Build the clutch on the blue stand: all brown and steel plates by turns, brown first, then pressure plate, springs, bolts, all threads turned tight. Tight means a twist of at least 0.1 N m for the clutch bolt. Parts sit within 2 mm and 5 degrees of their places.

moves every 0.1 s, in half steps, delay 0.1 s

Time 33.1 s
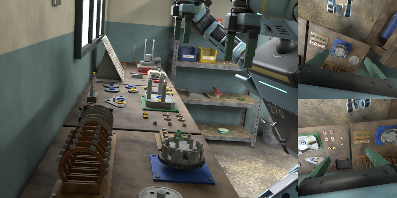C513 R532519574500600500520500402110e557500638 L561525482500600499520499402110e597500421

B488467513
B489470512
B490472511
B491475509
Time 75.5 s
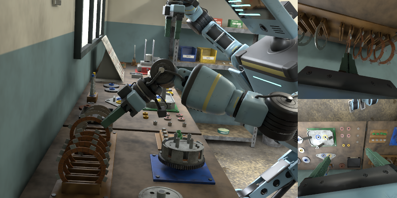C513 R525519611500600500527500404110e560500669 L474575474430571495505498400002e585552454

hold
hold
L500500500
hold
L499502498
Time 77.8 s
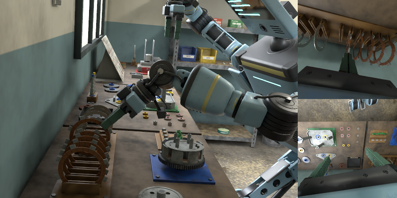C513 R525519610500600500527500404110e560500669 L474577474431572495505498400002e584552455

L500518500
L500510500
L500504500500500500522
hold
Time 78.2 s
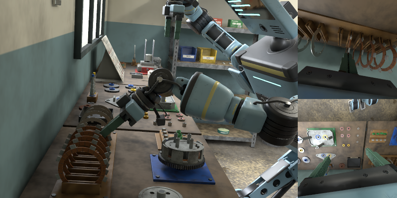C513 R525519610500600500527500404110e560500669 L474582474431572495505498400002e585555455

hold
hold
hold
hold
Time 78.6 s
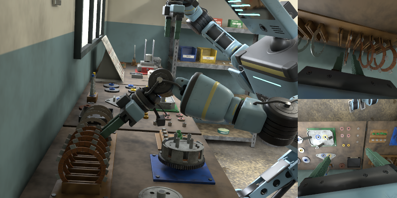C513 R525519610500600500527500404110e560500669 L474582474431572495505498400024e585555455

L502498499
L515484500
L531468501501500497500
L558460502500500491500
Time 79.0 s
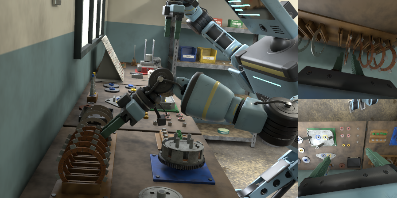C513 R525519610500600500527500404110e560500669 L475582474431572495505498400024e586555454

L581462504500500480500
L595472505502500471500e528468465
L597484506502502466500
L597494504503502463500
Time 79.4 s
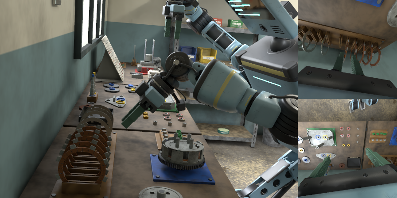C513 R525519610500600500527500404110e560500669 L491573475440580495505498400024e591550447

L595496505502500462500
L595496505502500462500
L595498505502500462500
L590500504503500463500
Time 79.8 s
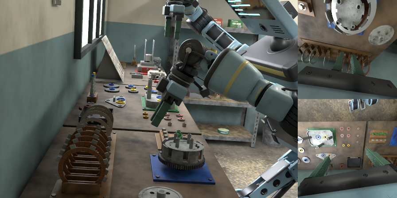C513 R525519610500600500527500404110e560500669 L511571476463593497504499400024e595546443

L583504503503500463496e514476487
L567518502502500466500e507474492
L547530502503500468500e505482496
L525536502502500475500
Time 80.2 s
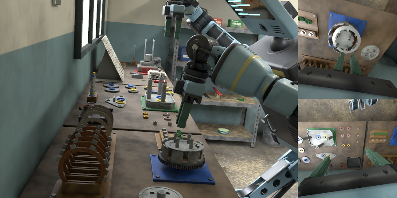C513 R525519610500600500527500404110e560500669 L528572477487599499504499400020e598543440

L511530499501500484500
L503518501
L500508500501500497500e502490499
Le502482499
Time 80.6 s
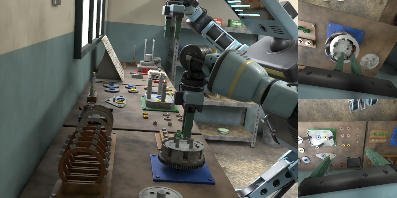C513 R525519610500600500527500404110e560500669 L532578477499600500504500400020e597543441

hold
hold
hold
hold
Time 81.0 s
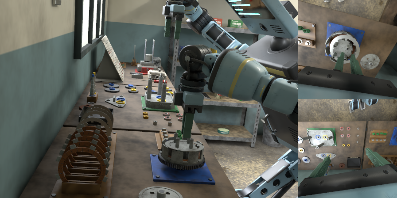C513 R525519610500600500527500404110e560500669 L532579477500600500504500400020e597541440

L503500497497494499500
L507500492497486499500
L511498486496478500500
L513496481495470498500
L515496480493468499500e513490490
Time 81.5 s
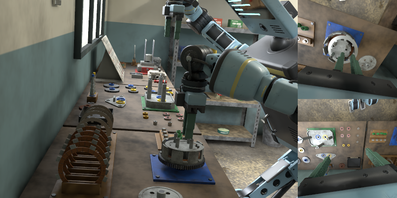C513 R525519610500600500527500404110e560500669 L533578476500600498513498401020e598541440

L515498480493468499500e513488490
L513498481493468499500e510482493
L512498483495472498500e512480492
L510498489497480499500e512486492
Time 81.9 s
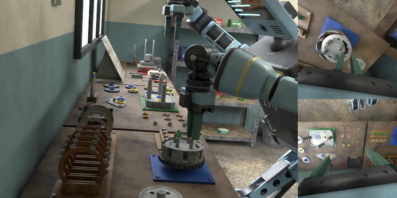C513 R525519610500600500527500404110e560500669 L536578471502600493537493407020e601538438

L507500492497486499500e504494498
hold
hold
L500502500
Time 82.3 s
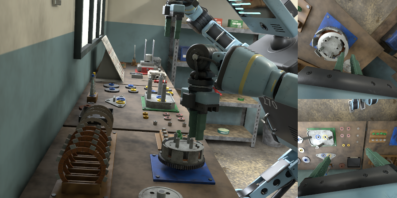C513 R525519610500600500527500404110e560499670 L538577470503600491547491412020e602536437

L500502500
L500512500
L500526500
L500534500
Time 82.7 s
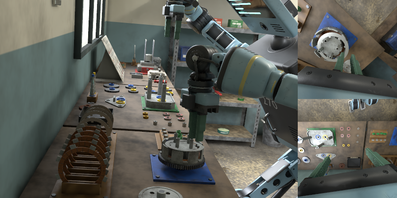C513 R525519610500600500527500404110e560500670 L538578470503600491547491412020e602537437

L500534500
L500526500
L500516500
L500508500
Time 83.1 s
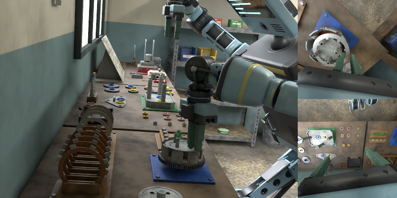C513 R525519610500600500527500404110e560500670 L538585470503600491546491412020e602540437

hold
hold
L500500500500500500480
hold
hold
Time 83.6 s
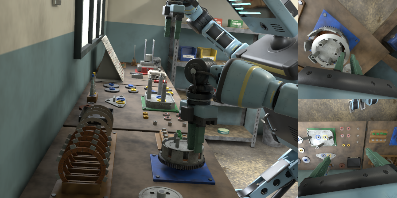C513 R525519610500600500527500404110e560500670 L538586470503600491546491412019e602541436

hold
hold
L497496503505502502500
L495492509510504502500
L494496511510506502500
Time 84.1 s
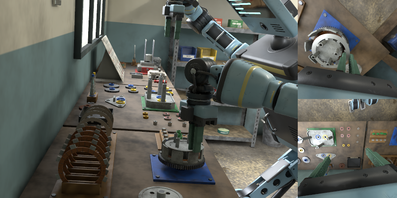C513 R525519610500600500527500404110e560500670 L538586470503600491546491412010e603541436

L496500511508506503500
L496502506
L499500503503500501500
L501500502502500499500
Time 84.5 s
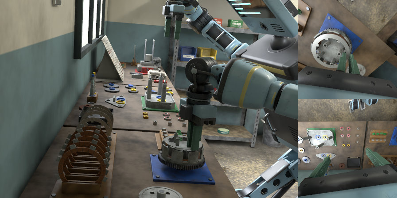C513 R525519610500600500527500404110e560500670 L536586472501600498543498410010e603541436

L500500500
hold
hold
hold
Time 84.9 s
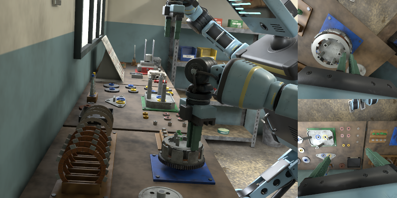C513 R525519610500600500527500404110e560500670 L536586472501600499543498410010e603541436

L501504502
L501506502499502498500
L500506500
hold
hold
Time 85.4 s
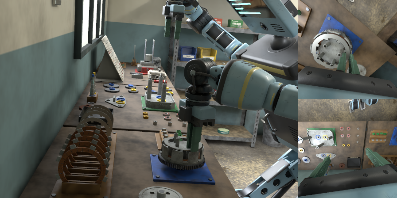C513 R525519610500600500527500404110e560500670 L537587472502600498542498409010e602542436

L500500500500500500510
L500500500500500500505
L499496503
L499478503
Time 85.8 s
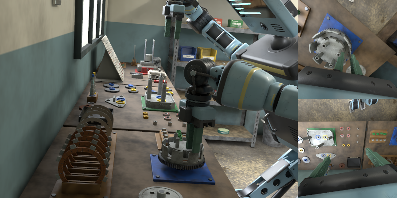C513 R525519610500600500527500404110e560500669 L537587472502600498542497409018e603542436

L499460503500502500500
L496452511500510500500
L491458519500520500500
L489472529501528502500
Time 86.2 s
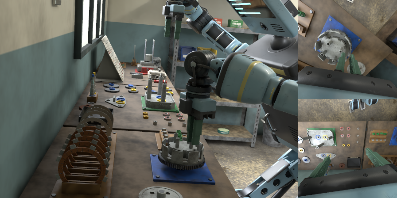C513 R525519610500600500527500404110e560500670 L536580473502600498540497408015e601539437

L487494533503532503500
L487504533503534503500
L485506529501532502500
L489502523501524502500
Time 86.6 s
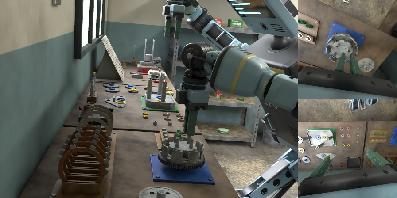C513 R525519610500600500527500404110e560500670 L533577479501600500518500402015e597538440

L495502513500514500500
L498502505500506500500
L499502503
L498500501500502500500
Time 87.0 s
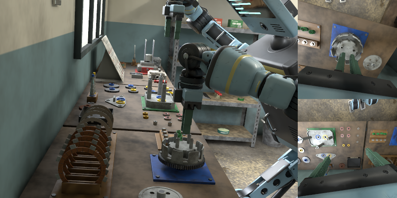C513 R525519610500600500527500404110e560500670 L532578483500600500505500400015e595539442

hold
hold
hold
L497482499499500503509e502484499
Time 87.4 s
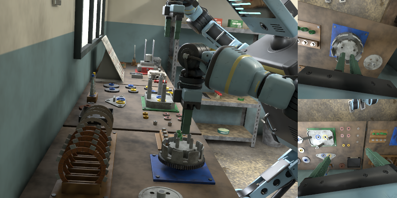C513 R525519610500600500527500404110e560500670 L531578483500600500504500400015e595539443

L488466497499500507500
L460468494499498518500
L434484491500500529500
L420494489499500536500
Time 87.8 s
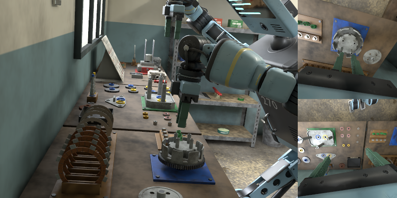C513 R525519611500600500527500404110e560500669 L526572482491600499505500400024e595536443

L420500489498500538500
L420500489498500538500e500506500
L420500489497500537500
L420500489497500537500
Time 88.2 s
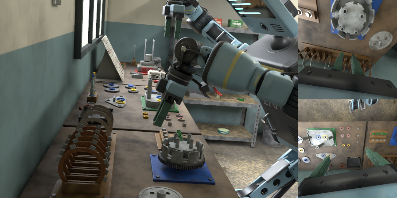C513 R525519610500600500527500404110e560500669 L509572479465594498505499400024e594537444

L420504489498500538500
L420504489498500538500
L422506490498498534500
L430510491498500529500e488518512
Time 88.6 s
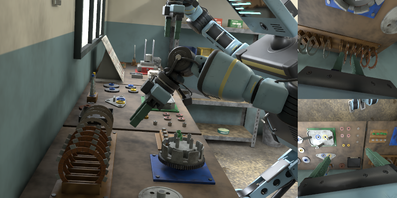C513 R525519610500600500527500404110e560500670 L494573477444583496505498400024e592541445

L437516492499500522500e487514515
L446526494500500513500
L454534497501500506500
L464534499
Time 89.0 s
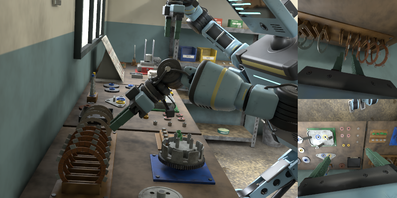C513 R525519610500600500527500404110e560500669 L480576475432573495506498400024e589545449

L475524498
L487514500
hold
L498502501
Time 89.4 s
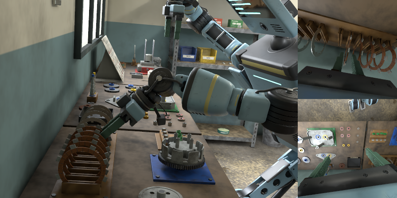C513 R525519610500600500527500404110e560500669 L475582474431573495506499400024e585547453

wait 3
L500500500499500503500
L498500501499500503476
hold
hold
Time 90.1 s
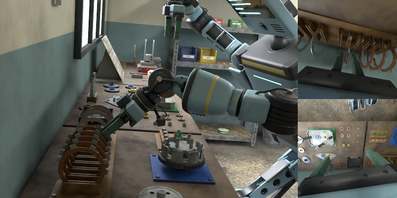C513 R525519610500600500527500404110e560500669 L474582474430572495506498400024e585548453

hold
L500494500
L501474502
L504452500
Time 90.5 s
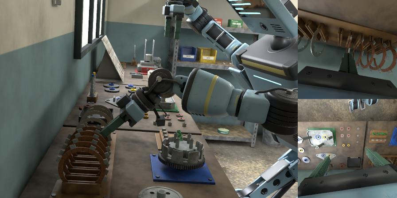C513 R525519610500600500527500404110e560500669 L474582474431572495506498400002e585548453

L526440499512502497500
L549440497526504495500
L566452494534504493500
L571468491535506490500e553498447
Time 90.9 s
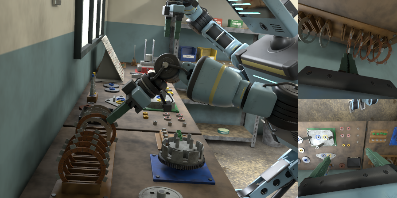C513 R525519611500600500527500404110e560500670 L479570474432573502505507400003e589544449

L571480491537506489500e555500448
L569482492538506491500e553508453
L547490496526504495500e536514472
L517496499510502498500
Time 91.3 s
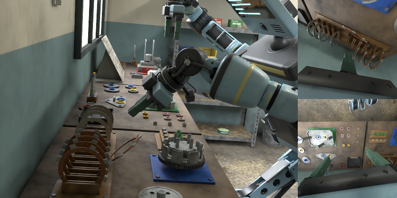C513 R525519611500600500527500404110e560500669 L494565473436574524502533405000e600544438

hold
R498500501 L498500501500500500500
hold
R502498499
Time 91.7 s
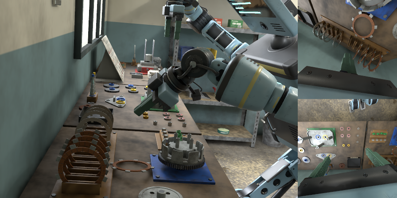C513 R525519611500600500527500404110e560499670 L496564473437573528502537407000e602545437

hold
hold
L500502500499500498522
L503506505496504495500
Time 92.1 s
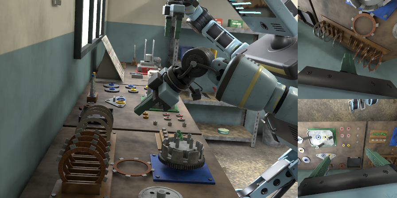C513 R525519610500600500527500404110e560499670 L496564473437573527502537407000e602545437

L505512511492512493500
L508520516487518486500
L507526521483522482500
L508528523480522481500
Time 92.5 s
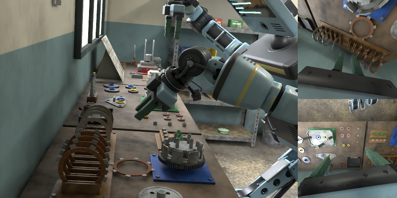C513 R525519610500600500527500404110e560499670 L497566474442576528498533406022e599544439

L511530524480524481500
L510528522480524481500
L510530522480524481500
L509530520480522481500
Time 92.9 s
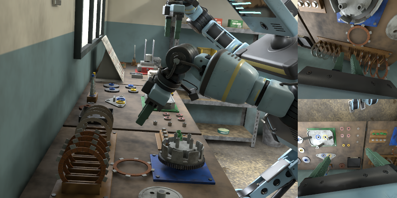C513 R525519610500600500527500404110e560499670 L499572480461589524483519403022e592542445

L509532520480522481500
L508534518480524481500
L509538515480524481500
L509544514482524480500
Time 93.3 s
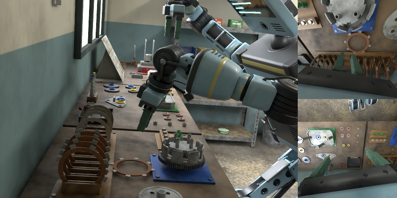C513 R525519610500600500527500404110e560499670 L501579484478596517469509406022e586541453

L508554512482522480500
L505564506483520483500e476510538
L504566500485518487500e481514531
L503554497489514490500e487512524
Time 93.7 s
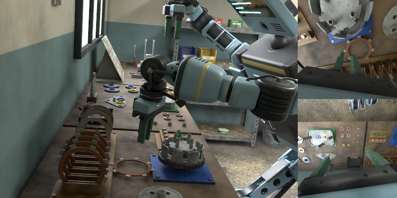C513 R525519610500600500527500404110e560499670 L503590487494600506454503411022e580542461

L502540499492508493500e491514519
L500520500497504497500
L500508500
hold
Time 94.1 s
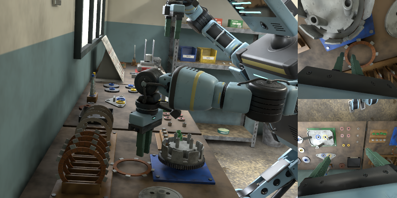C513 R525519610500600500527500404110e560499670 L503599486500600501448501415022e578545465

hold
hold
L499512503497500499500
L499526507
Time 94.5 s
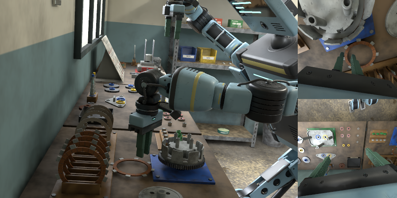C513 R525519610500600500527500404110e560499670 L504599486500600501447501415022e578545465

L499532507
L498526501
L500516500
L500508500
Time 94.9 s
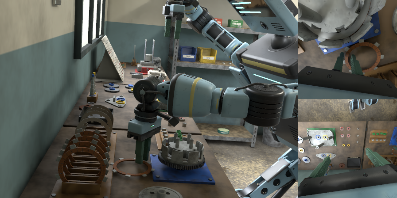C513 R525519610500600500527500404110e560499670 L503605487501600499447500415022e577548467

hold
hold
L500500500500500500478
hold
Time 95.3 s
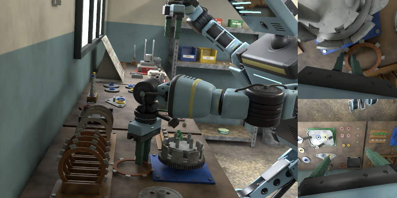C513 R525519610500600500527500404110e560499670 L503606487501600499447500415022e577548467

hold
hold
L500496500
L500482500
L500464500
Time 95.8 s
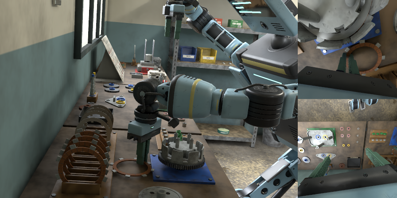C513 R525519610500600500527500404110e560499670 L503606487501600499447500415009e577548467

L500436500
L503414501
L505402502e497448499
L515406504499498498500e504446494
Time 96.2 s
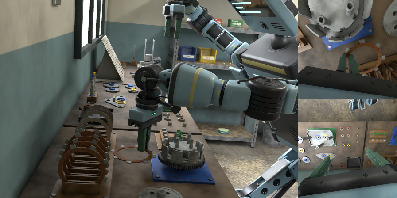C513 R525519610500600500527500404110e560499670 L503593487501600500448500415009e577543466

L542426509499492498500
L571452516499486498500
L593478519500484500500
L600494522499482498500
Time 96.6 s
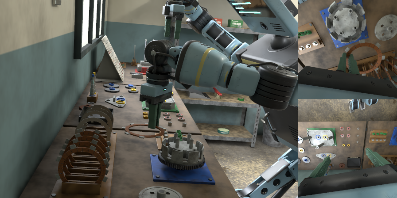C513 R525519611500600500527500404110e560499670 L511577489501600499452499412009e581535460

L593504521501482497500e538506449
L580506520501486497500
L558512515501490497500
L537520509501494497500
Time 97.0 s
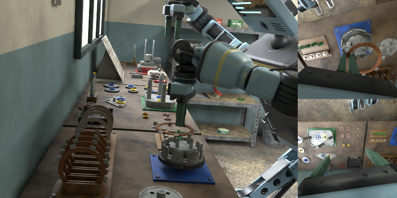C513 R525519610500600500527500404110e560499670 L530576494501600498463499407009e590536448

L517530503
L504534500500498500500
L500532500
L498524501
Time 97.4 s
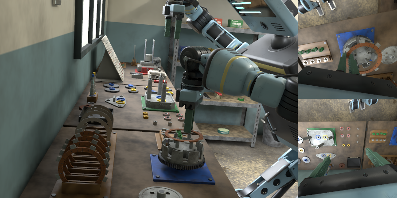C513 R525519610500600500527500404110e560499670 L535582495502600499466499406009e592540446

L498514501
hold
hold
L500500500
